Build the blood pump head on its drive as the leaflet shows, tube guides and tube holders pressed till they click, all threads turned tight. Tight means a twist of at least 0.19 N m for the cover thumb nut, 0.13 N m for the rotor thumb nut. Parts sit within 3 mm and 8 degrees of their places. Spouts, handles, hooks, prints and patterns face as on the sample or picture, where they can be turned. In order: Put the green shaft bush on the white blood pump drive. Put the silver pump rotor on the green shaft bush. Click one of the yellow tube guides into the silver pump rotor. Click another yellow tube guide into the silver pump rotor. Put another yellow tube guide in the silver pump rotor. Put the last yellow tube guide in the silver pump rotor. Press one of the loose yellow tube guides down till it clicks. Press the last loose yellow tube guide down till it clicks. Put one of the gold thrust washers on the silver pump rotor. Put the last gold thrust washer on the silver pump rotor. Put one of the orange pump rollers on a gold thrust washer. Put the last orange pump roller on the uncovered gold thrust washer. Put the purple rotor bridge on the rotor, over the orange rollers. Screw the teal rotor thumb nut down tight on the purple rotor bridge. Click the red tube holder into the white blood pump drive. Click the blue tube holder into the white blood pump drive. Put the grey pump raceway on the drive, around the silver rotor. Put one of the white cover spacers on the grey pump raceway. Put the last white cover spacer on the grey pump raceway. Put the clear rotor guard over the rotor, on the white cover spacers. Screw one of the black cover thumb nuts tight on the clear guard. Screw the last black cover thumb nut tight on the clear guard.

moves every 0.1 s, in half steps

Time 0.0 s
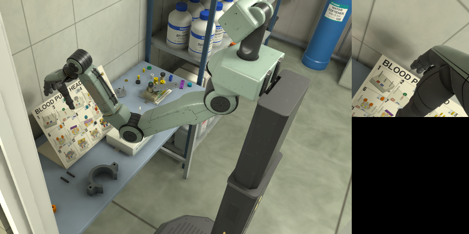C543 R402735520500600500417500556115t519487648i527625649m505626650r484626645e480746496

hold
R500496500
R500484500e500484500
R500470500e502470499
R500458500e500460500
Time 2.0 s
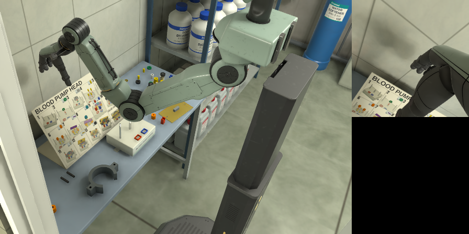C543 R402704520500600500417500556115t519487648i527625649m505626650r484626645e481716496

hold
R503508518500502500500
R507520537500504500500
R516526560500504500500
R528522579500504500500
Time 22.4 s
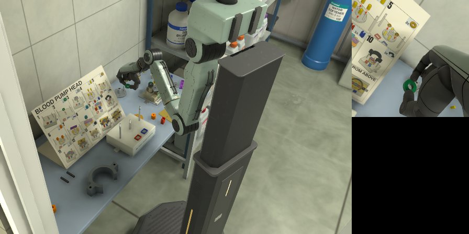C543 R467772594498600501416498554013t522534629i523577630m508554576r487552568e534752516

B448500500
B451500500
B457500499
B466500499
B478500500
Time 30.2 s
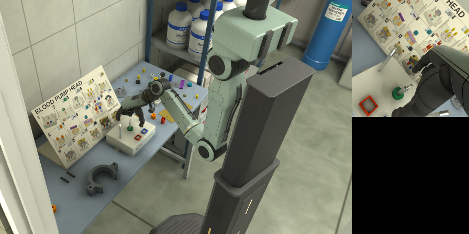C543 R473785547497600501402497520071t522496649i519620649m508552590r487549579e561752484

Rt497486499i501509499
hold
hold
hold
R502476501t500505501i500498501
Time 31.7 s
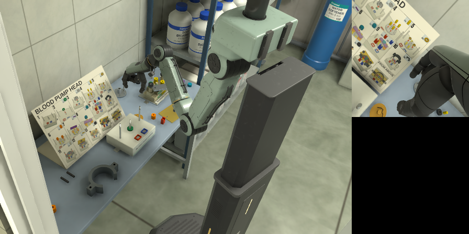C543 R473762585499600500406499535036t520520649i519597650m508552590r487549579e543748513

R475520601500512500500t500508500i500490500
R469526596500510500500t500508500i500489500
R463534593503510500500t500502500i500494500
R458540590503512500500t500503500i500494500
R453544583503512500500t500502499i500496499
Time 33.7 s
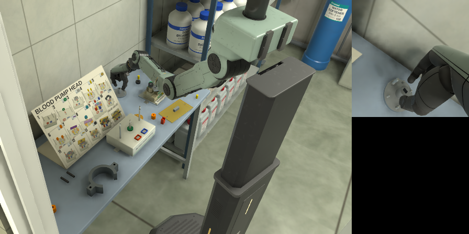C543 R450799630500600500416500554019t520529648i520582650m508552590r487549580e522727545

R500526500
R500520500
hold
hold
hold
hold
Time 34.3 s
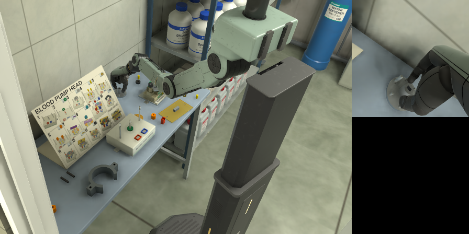C543 R450802630500600500416500554019t520529648i520582650m508552590r487549580e522726546

Rt500501500i500499500
Rt500504500i500496500
hold
Rt499504500i500496500
Rt499503500i500496500
Rt500503500i501496500
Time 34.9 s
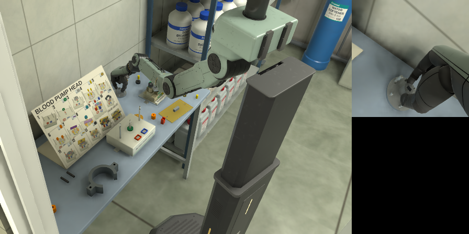C543 R450802630500600500416500554011t519535648i521577650m508552590r487549580e522726546

Rt500503500i500496500
Rt500503500i500501500
Rt501504499i501495499m500500499r500500499
Rt501511497i502488496m500500496r500500496
R500498500t502516495i503482494
R500480500m500500496r500500496
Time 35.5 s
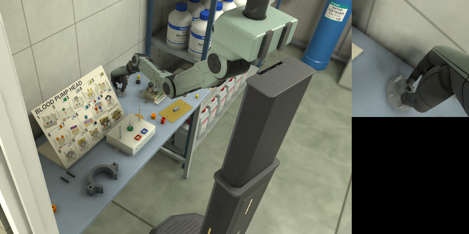C543 R450802630500600500416500554007t519537648i522574650m508553586r487549576e522726546

R503458497t502516495m500500496r500500497
R512440489500498500500i502484495m500500496r500500497
R519430480500496500500m500500496r500500497
R527428470500492500500m500500496r500501497
R536432459498492499500
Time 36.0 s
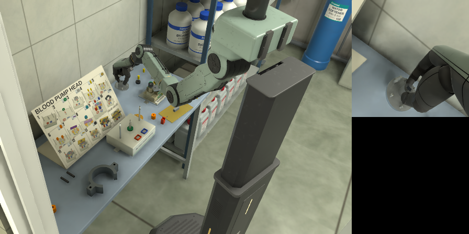C543 R454786625499600501414499551007t519537648i521574650m508553580r487549572e526732540

R540436450497492500500m500500497r500501497
R542438442497490500500
R543440432498488499500m500501497r500501498
R541444425498488499500
R539450421498490499500r500502499
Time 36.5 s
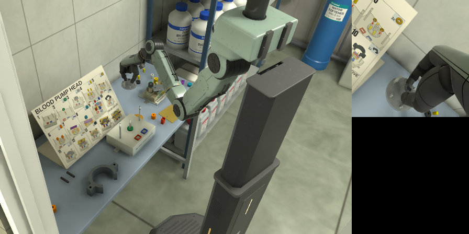C543 R466768606499600501409498542008t519537648i521574650m508554576r487551568e535741528

R536454418497490500500
R531458414497490500500
R528464412498490499500
R523468405498488499500
R517474403497488500500
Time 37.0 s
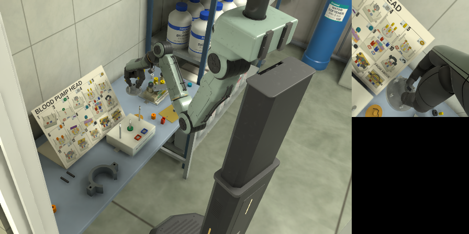C543 R474757581498600502406498533008t519537648i521574650m508554576r487552568e542747515

R511482401497490500500
R507490400497490497500
R499500399498488499500
R493514401497488500500
R488530413497490500500
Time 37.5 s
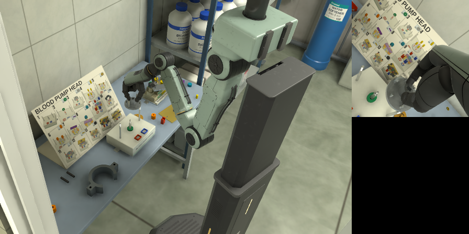C543 R474757554498600501403498524008t519537648i521574650m508554576r487552568e549751499

R489544434497492500500
R491552457
R494552479499498502500
R498538493
R501518498
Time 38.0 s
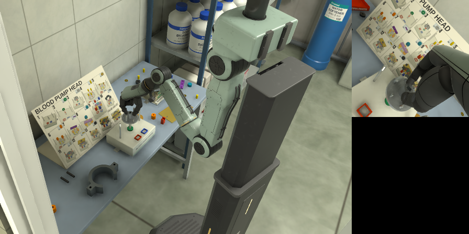C543 R473770545498600500402498521008t519537648i521574650m508554576r487552568e557752488

hold
hold
hold
R500504500501502498500
R499510502500506497500
R500510500
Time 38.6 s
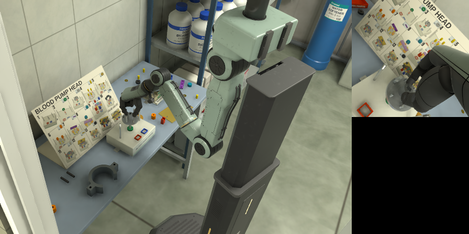C543 R473771546499600500403499523008t519537648i521574650m508554576r487552568e557752488

R498508499
R500508500
R500508500
R500506500
hold
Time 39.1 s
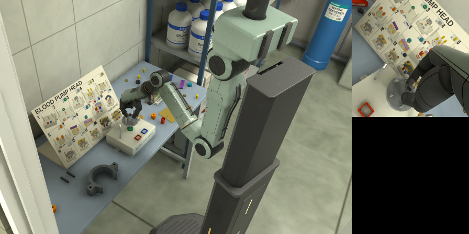C543 R473773546499600500403499523008t519537648i521574650m508554576r487552568e558752487

hold
hold
R501502498500502500500
R501506498
R500510500
R500514500
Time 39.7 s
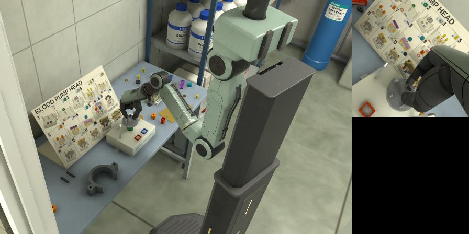C543 R473775546499600500403499524008t519537648i521574650m508554576r487552568e559752486

R500512500
R500510500502502501500
R500508500
R500508500500500500500
Rt503516496
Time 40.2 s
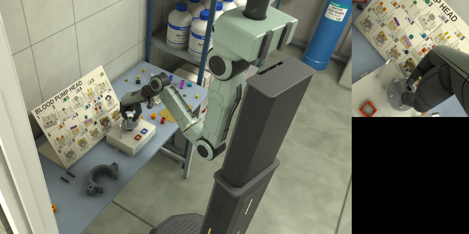C543 R473778546499600501403499525008t519537648i521574650m508554576r487552568e560752485

R500502500
hold
hold
R500500500
R500504500
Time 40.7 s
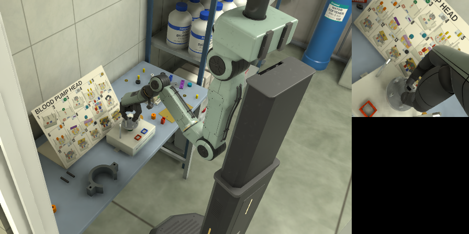C543 R473779546499600501403499525008t519537648i521574650m508554576r487552568e560752485

R500512500
R500520500
R500520500
R500516500
R500510500
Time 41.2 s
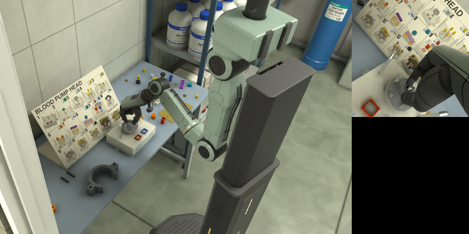C543 R473784546499600501403499525008t519537648i521574650m508554576r487552568e561752484

R500508500
R500510500
R500508500
R500504500
hold
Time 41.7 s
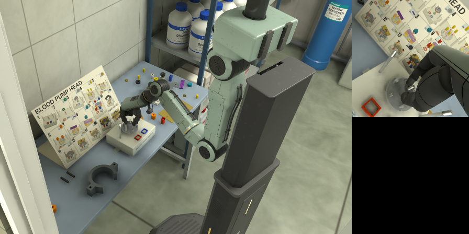C543 R473785546499600501403499525008t519537648i521574650m508554576r487552568e561752483

hold
R500502500t502508498i501492498
Rt500499500i500499500
Ri500501500
hold
R500500500t500499500i500501500
R500498500i500501500
R500496500t500496500i499504500
R500494500
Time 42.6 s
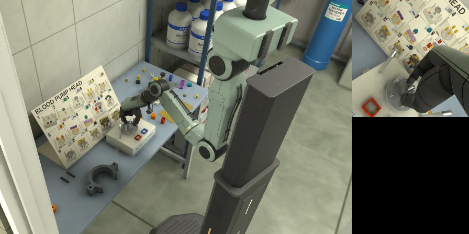C543 R473785546499600501403499525013t519534648i521578650m508554576r487552568e561752483

R500478500m500499504r500498503
R500458500i500502500m500499507r500497507
R503438503m500499505r500497508
R508430506m500500508r500499507
R520438519t501499500r500500505
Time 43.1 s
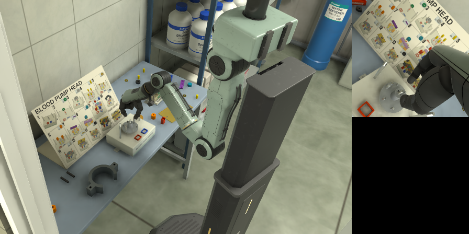C543 R473772546499600501403498525017t519532648i520582650m508552583r487549576e558752487

R533450535m499500506r500500503
R551464552t500499500r500500502
R564474564m500500502
R570486570
R571496571
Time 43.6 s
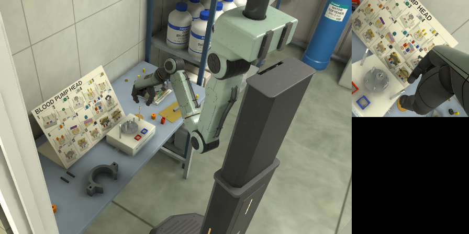C543 R488763561498600501403498525017t520531648i520582650m508552589r487549579e554752494

R571504571
R573506572500500497500
R573510572
R571514571
R571516571
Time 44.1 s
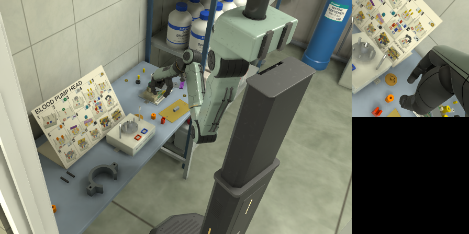C543 R508765581498600500403499524017t519531648i520582650m508552589r487549580e554751505

R571518571
R571520568
R571522568
R568526568
R568528568
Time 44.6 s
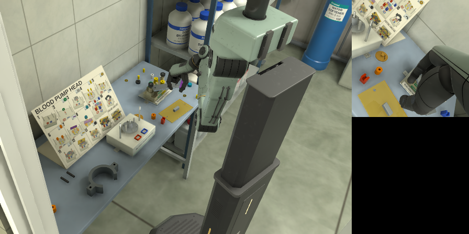C543 R528771600499600500403499524017t519531648i520582650m508552589r487549580e558747519

R568528568
R568530568
R567534567
R566538564
R565542563
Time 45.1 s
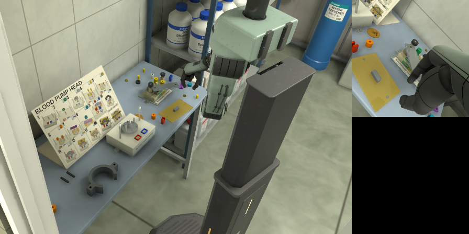C543 R548781619499600499403499524017t519531648i520582650m508552589r487549580e565741534

R563546562
R556550555
R546552548503500497500
R529552531
R511546514
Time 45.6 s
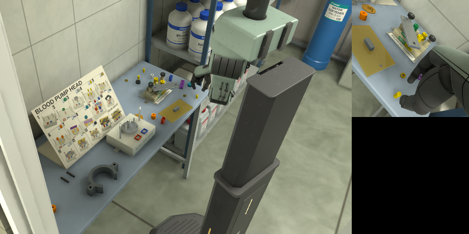C543 R562795633499600499403499524018t519531648i520582650m508552589r487549580e572732547

R503528503
R500508500
hold
hold
R494510498t500501500i500499500
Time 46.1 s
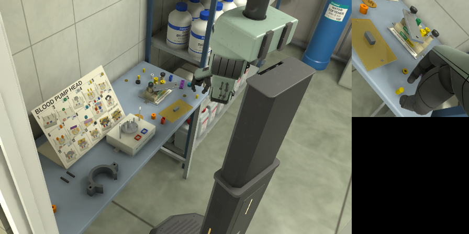C543 R562798633500600500403500524018t519531648i520582650m508552589r487549580e573731548

R490520497t500504500i500495500
R491524495
R497526497t500501500i500498500
R500524500t500507498i501493498m500500498r500500498
R500516500t500501500i500499500m499500500r500499500
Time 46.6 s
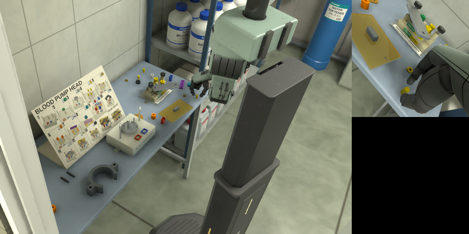C543 R561805633500600500403500524011t520535648i521576650m508552589r487549579e572731548

R500508500t500503499i500495499
Rt501508499i501491498m500500497r500500497
Rt500498501i500502501m500500501r500500501
Rt499496501
Rt499496501i499504501
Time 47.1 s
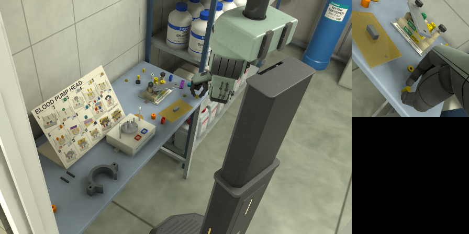C543 R561806633500600500403500524007t520537648i521574650m508552589r487548579e572731548

Rt501506499i501494498m500500499r500501499
Rt500501500i500499500m500501500r500501500
Rt500503501i500498501
Rt500502501i500499501m500500501r500500501
Rt500504500i500495500
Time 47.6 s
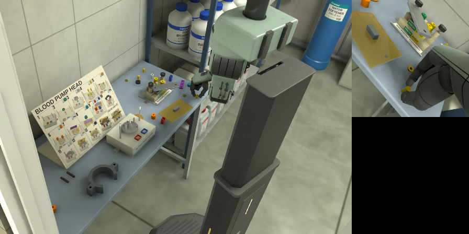C543 R561806633500600500403500524004t520540649i521572650m508553590r487549580e572731548

Rt500506500i501494500
Rt500501500i500498500
Rt500507498i501494498m500500499r500500499
Rt501512495i502489495m500499496r500500496
Rt502516494i503485494
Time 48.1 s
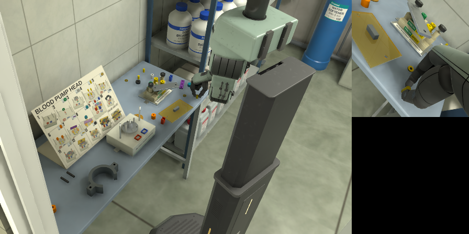C543 R561806633500600500403500524000t519542649i522569650m508552588r487549578e572731548

R498482499t502515495m500500496r500500496
R497460497m500500496r500500497
R486442489m500500496r500500497
R474432479m500500496r500500497
R459430464m500500496r500501497
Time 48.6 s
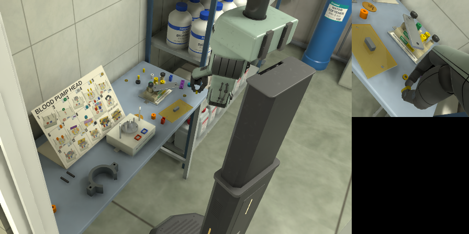C543 R558794630500600501403500524000t520543648i523569650m508552582r487549573e570735543

R448432456497500500500
R441438449m500500496r500501497
R436442446
R431446442m500501498r500501497
R430450440
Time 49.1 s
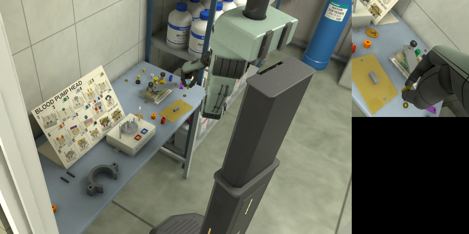C543 R542776616501600501403500525000t520543648i523569650m508552577r487550569e563742531

R428454439m500502499r499502499
R427458438
R426462435
R425466434
R424468435
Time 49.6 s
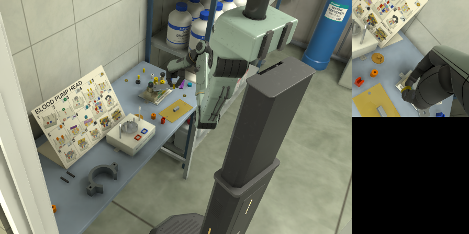C543 R521765598501600500403500525000t520543648i523569650m508554576r486552568e556747520

R424472435
R424476435
R422480434
R422484434
R423488433t503515496
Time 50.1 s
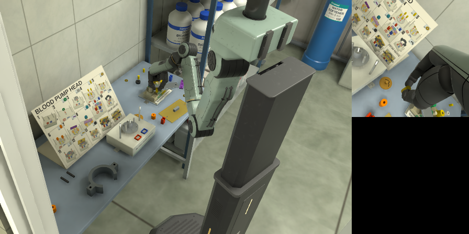C543 R500758580501600500403501525000t520543648i523569650m508554576r486552568e551750510

R426494435499498502500
R433502440499494502500
R445506453500484503500
R459508464500472503500
R466512472499464504500
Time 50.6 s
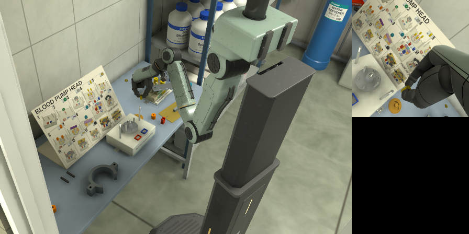C543 R483759565500600501401500512000t520543649i523569650m508554576r486552568e548750505

R467514474499464504500
R469516472500464503500
R470520473499464502500
R470524476497466503500
R474528479497466503500
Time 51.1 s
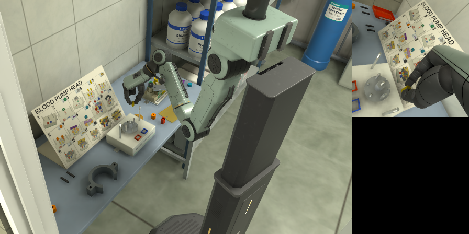C543 R474764557498600500403498478000t520543649i523569650m508554576r486552568e545750507

R478532482500464503500
R481536485500466503500
R486542486497466503500
R490544490499466502500
R494544495499472502500
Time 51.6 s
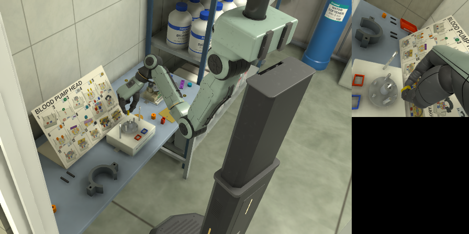C543 R469775553496600498416496446000t520543649i523569650m508554576r486552568e541749510

R497544497499482502500
R500530500
R500512500
hold
hold
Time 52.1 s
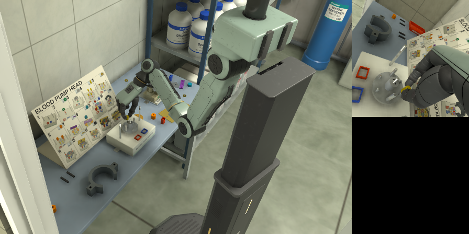C543 R468781553496600497420495440000t520543649i523569650m508554576r486552568e541748510

R500504500t504515495
R500510503500498497500
R500512503
R500510500500500500500
R501510498
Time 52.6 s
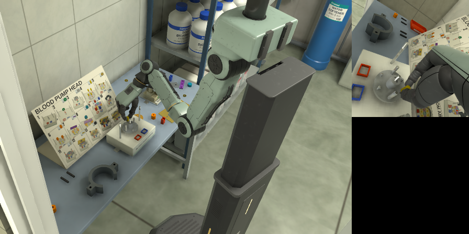C543 R469784553497600497421496439000t522543649i523569650m508554576r486552568e541748510

R500508500
hold
R500502500
hold
hold
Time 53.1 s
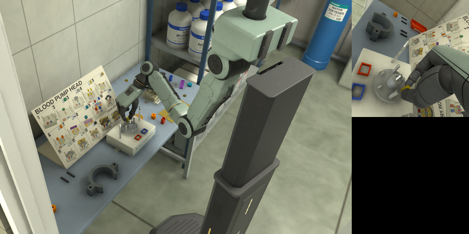C543 R469785553497600497421496439000t522543649i523569650m508554576r486552568e541748510

R500504500t501518493i502482493m500500501r500499500
R500512500t503530487i505471486r500499501
R501514498t504536483i507465482
R501514498
R501516498i507464482r500500499
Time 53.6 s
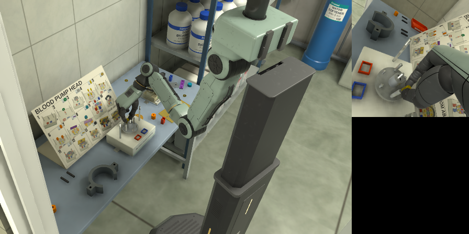C543 R469787553497600497421496439000t521544648i522569650m508554576r486551568e541749510

R501520498m500500499
R501520498
Rt503535483i507464481
hold
hold
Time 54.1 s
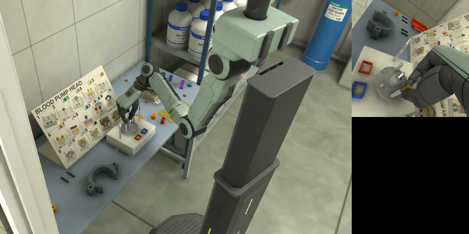C543 R469787553496600497421495439000t520545648i522569650m508554576r486551567e541749510

R501526498
R501532498
hold
hold
hold
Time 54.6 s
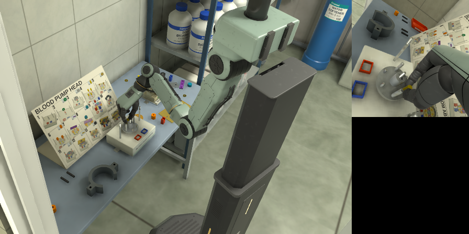C543 R469788553496600497421495439000t518545647i522569650m508554576r486551567e542749509

R498512499t503519494i503481493
R497498500t501500500i500500501
R496496502t501500500i500501500
Rt500500499
R500496500i500501499
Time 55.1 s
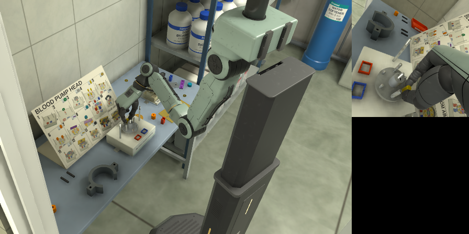C543 R469787553497600497421496439002t519542648i522571650m508554576r486551567e541749510

R500494500t500500499
R500480503t500496500i499504500m500500501r500500501
R502464510500502500500t500495501i499505500m500500502r500498506
R509458530500512500500t501495501i499504500m500498508r500499506
R516462554500522500500m500499505r501499507
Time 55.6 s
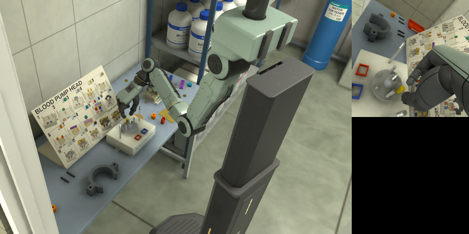C543 R469780556497600497418496443008t519537648i521576650m508553579r486550572e541748512

R520470568501528498500m500499508r501499506
R522478574501532498500m500500506r500499505
R524484576500534500500m500500506r500499503
R522486577501534498500
R524490576501534498500m500500502r500500501
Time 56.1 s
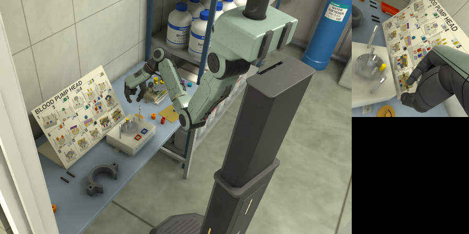C543 R476774577497600498405496470009t519536648i521576650m508552588r487548579e541746519

R522492577501536498500
R522492577501536498500
R522494577501534498500
R522496577501534498500
R524496579503536497500
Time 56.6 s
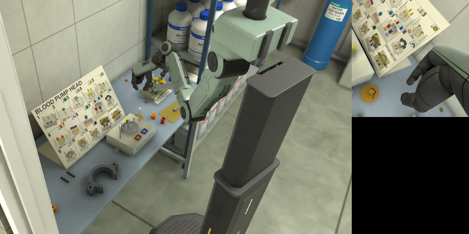C543 R482772599498600499400498504009t519536648i521576650m508552589r486549580e543743527

R522496577503536500500
R522496577503534500500
R522498577501534498500
R522498577501534498500
R522500577501534498500
